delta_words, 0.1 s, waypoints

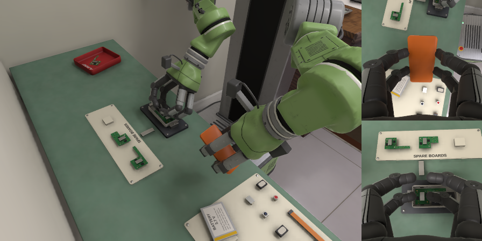R -45 453 510, -53 76 -38, -58 0 81, 15, tips 18 -15 131, 18 15 131, -18 15 131, -18 -18 131. L 85 382 328, -39 84 38, 70 0 71, 40, tips 18 28 147, 18 -28 146, -18 -28 146, -18 28 146. Base. Camera 503, 1 69 73, 100 -1 0

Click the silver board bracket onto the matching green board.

R left 10 up 5 near 10 tipaway 7 tipright 10 close 1t500500500i500500500m500500500r500502500 L down 1 tipaway 0 close 15t500487497i501521493m501520494r501481494 B500500500
